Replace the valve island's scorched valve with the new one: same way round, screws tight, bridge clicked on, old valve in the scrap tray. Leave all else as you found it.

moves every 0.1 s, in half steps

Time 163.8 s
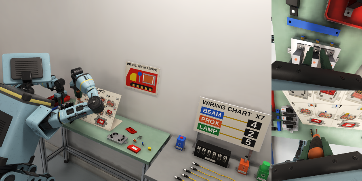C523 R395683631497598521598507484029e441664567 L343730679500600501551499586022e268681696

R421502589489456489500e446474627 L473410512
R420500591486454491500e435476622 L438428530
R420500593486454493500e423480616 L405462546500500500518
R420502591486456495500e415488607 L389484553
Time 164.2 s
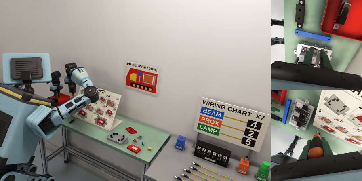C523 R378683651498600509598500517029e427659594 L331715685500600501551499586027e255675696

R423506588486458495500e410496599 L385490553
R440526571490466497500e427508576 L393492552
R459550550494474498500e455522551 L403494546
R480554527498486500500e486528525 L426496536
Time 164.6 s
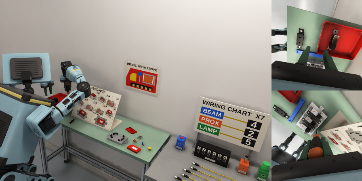C523 R364689666500600500590500543029e411660611 L307714696501600501551499586040e232678693

R496542508500496500500e504522508 L453496523
R502522500e506510500 L477498511
R502506498
hold
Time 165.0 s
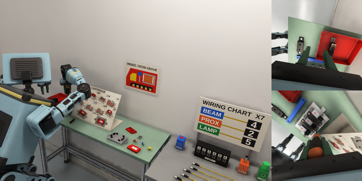C523 R363695667500600500590500544029e412663612 L301713699500600501551499586040e226679691

R500500500
hold
R500510502
R500520502
R500524500
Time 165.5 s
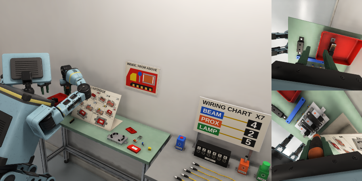C523 R363697667500600500590500544029e412664613 L301713699500600501551499586040e227679691

R500520500
R500516500500500498500
R500512500500508498500
R498508500500548500500
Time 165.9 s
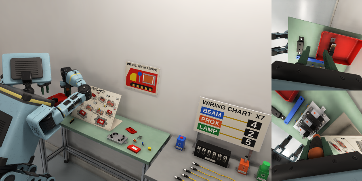C523 R363700667500600500591500542029e413666613 L301713699500600501551499586040e227679691

R500508500500592502500
R500508502500612502500e500482492
R500508502500616502500e501478490
R498508502500616500500e501482490
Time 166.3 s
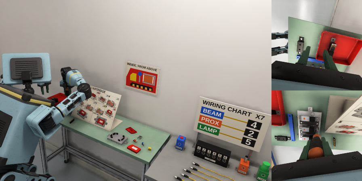C523 R363700667500600500595500468029e413662611 L301713699500600501551499586040e227679691

R498508502500616500500e501484490
R500508502502616502500e501482490
R500508502502618502500e501480488
R500508502502618502500e499480490
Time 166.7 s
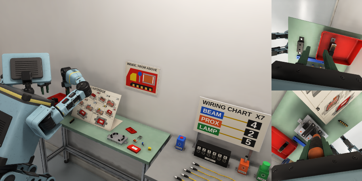C523 R363700667499600500527501404029e412656609 L301713699500600501551499586040e227679691

R500508502500618500500e497480490
R500508502500618500500e495478490
R500508502502616500500e493474490
R500508502502616500500e493474488
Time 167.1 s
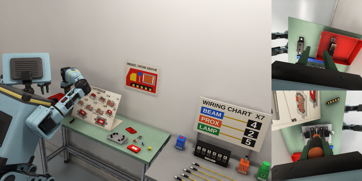C523 R363700667500600501453501412029e411652607 L301713699500600501551499586040e227679691

R500508502502618500500e489474489
R502506502500618500500e487472489
R502506502500618500500
R502506502502618500500
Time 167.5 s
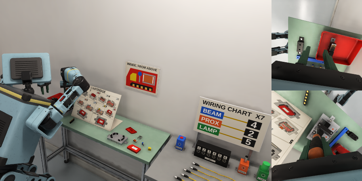C523 R363700667500600501402500479029e408646605 L301713699500600501551499586040e227679691

R500506502502616500500e481470489
R500506502500618500500
R500506502500616500500
R502506502500618500500e473468488
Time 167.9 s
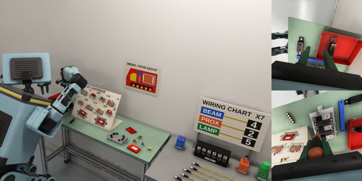C523 R363701667500600501421500561029e404640602 L301713699500600501551499586040e227679691

R502506502500618500500
R500506502500618500500
R500506502500618498500
R500506502502616498500e478482493
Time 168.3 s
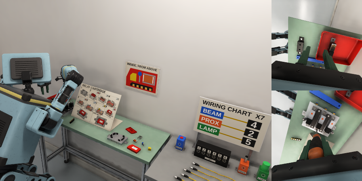C523 R363701667500600500497500600029e397634600 L301713699500600501551499586040e227679691

R500506500502608500500e492492498
R502506502502568500500
R502506502500526500500
hold
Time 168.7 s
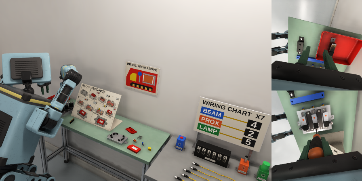C523 R363701667500600500546500589029e396633600 L301713699500600501551499586040e227679691

hold
hold
hold
hold
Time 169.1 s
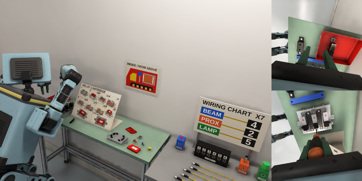C523 R363701667500600500547500588029e396633600 L301713699500600501551499586040e227679691

R500496500e506502498
R498486500502492500500e514510501
R498486498500450500500e539536512
R500494498500406498500e545546521
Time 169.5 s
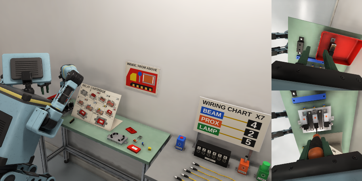C523 R363699667501600500533500595029e400636601 L301713699500600501551499586040e227679691

R502500502500386498500
R500500502500382500500
R498500500500380500500
R500500500500380498500
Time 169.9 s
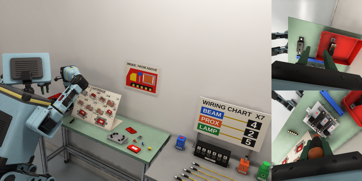C523 R363699667500600501448499585029e407644604 L301713699500600501551499586040e227679691

R500500500500382498500e513526511
R500500500500382500500
R498500500500380500500
R500500500500382498500
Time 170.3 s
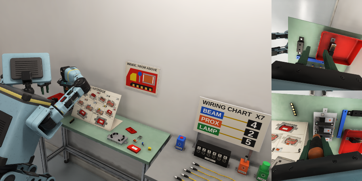C523 R363699667500600502401500513029e410651606 L301713699500600501551499586040e227679691

R500500500500382498500e507524510
R500500500500380500500
R500500500500380500500
R500500500500382498500e503520510
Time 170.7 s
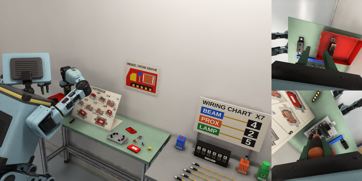C523 R363699667499600502428501431029e412657609 L301713699500600501551499586040e227679691

R500500500500380498500
R498500500500380498500
R500500500500382500500
R500500500498380500500
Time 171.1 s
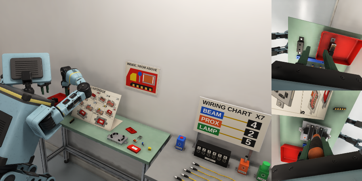C523 R363698667499600501520501402029e413663612 L301713699500600501551499586040e227679691

R500500500498380498500e498514508
R498500500500380498500
R498500500500380500500
R500500500500382500500 L500500500
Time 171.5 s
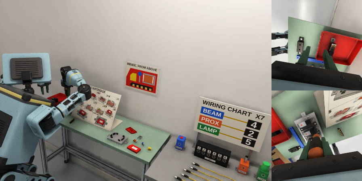C523 R363699667499600500583501445029e413666613 L301713699500600501551499586040e227679691

R502500500500380498500
R500500500500388498500
R500500500500430500500e498504504
R500500500500476500500
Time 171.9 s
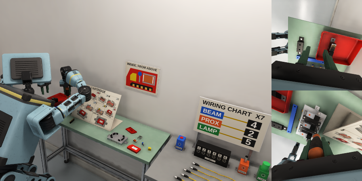C523 R363699668500600500599500517029e412669614 L301713699500600501551499586040e227679691

hold
hold
R502500500500500500500
Re502490494
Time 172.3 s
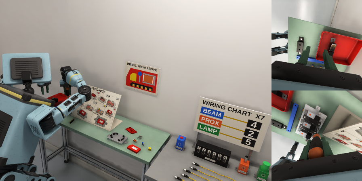C523 R363699668500600500599500517029e412669614 L301713699500600501551499586040e227679691

R502508500
R500516500500508500500
R500514500500550500500
R500506500500594502500
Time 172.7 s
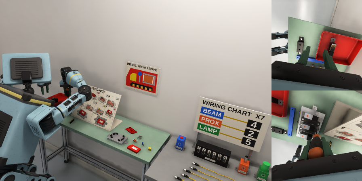C523 R363700667500600500600500492029e413668613 L301713699500600501551499586040e227679691

R500508500500614502500e505484490
R500508500500620502500e503480490
R500508502500622500500e498482494
R498508502500620500500e498484494
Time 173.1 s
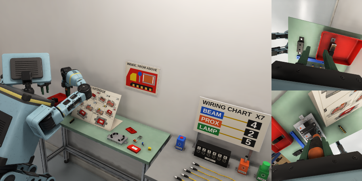C523 R363700667500600500557501418029e413664612 L301713699500600501551499586040e227679691

R498508502500620502500e500484492
R500508502500620502500e501482490
R500506502502622502500e499478490
R498506500502620500500
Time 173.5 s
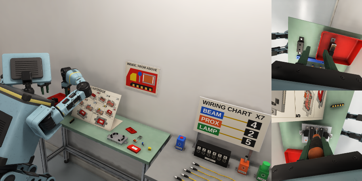C523 R363701667500600501471501404029e413659610 L301713699500600501551499586040e227679691

R498506502502620500500
R500506502500620502500e495476490
R500506502502620502500
R500506502502620502500
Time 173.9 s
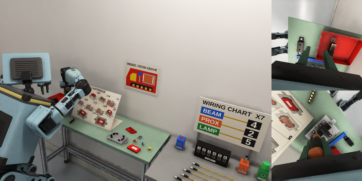C523 R363701667500600501404500473029e411653607 L301713699500600501551499586040e227679691

R500506502502620500500
R498506502500620500500e487470489
R500506502500620500500
R500506502502622500500
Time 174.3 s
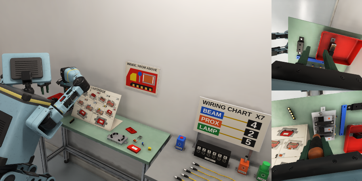C523 R363701667501600501413500549029e409648605 L301713699500600501551499586040e227679691

R500506502502620500500e483470487
R500506502500620500500
R500506502500622500500
R500506500500620500500e475466486
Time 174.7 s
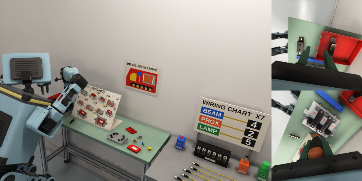C523 R363701667501600500484500599029e405642603 L301713699500600501551499586040e227679691

R500506500502620500500
R498506500500612500500
R500506502500572500500
R500506500500528500500
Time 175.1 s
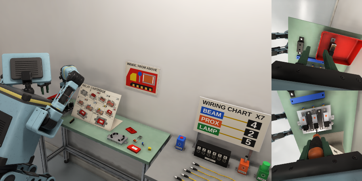C523 R363701667501600500546500589029e400636601 L301713699500600501551499586040e227679691

R500506500
hold
R500504502
R500496502
R500486500500492500500e506506502
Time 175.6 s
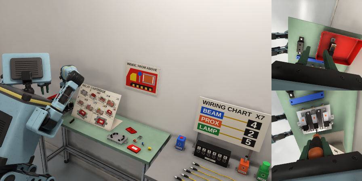C523 R363701667501600500547500588029e399636601 L301713699500600501551499586040e227679691

R500486500500450500500e518516505
R500494500500406500500
R500500500500384498500
R500500500500380498500
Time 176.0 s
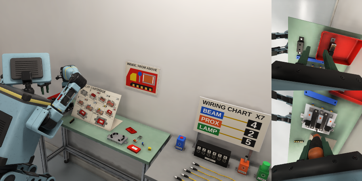C523 R363699667501600501490499599029e404641602 L301713699500600501551499586040e227679691

R500500500500382500500
R500500500500380500500
R500500500500380498500e513526511
R500500502500380498500
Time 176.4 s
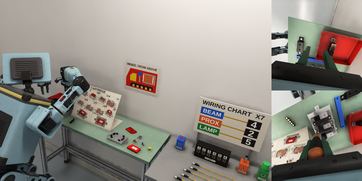C523 R363699667501600501416500555029e408647605 L301713699500600501551499586040e227679691

R500500502500380498500
R500500500500380500500
R500500498500382500500e509524511
R500500500500382498500
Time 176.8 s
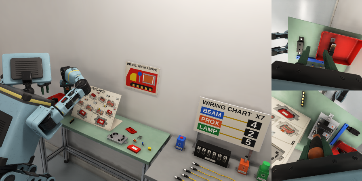C523 R363699667500600502405500469029e411654607 L301713699500600501551499586040e227679691

R500500500500382498500
R500500500500382500500
R500500500500382500500e504518508
R500500500500380498500
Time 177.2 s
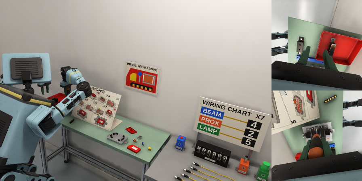C523 R363699667499600501475501403029e413660610 L301713699500600501551499586040e227679691

R500500500500380498500
R500500500498380498500
R500500500500380500500
R500500500500380500500e500516508
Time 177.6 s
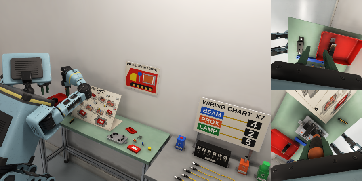C523 R363699668499600501560501420029e413665612 L301713699500600501551499586040e227679691

R500500500500380498500
R500500500500380498500
R500500500500382498500
R500500500500390500500
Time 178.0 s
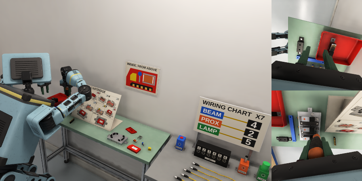C523 R363699668500600500599500486029e413668614 L301713699500600501551499586040e227679691

R500500500500430500500
R500500500500474500500
hold
hold
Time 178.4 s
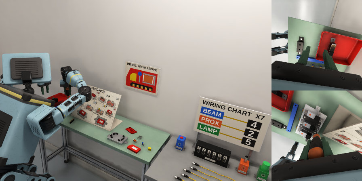C523 R363699668500600500598500517029e413669614 L301713699500600501551499586040e227679691

R502510500e502492496
R502518500500508500500e506492492
R500514500500550500500e504490492
R500508500500594500500e502486492
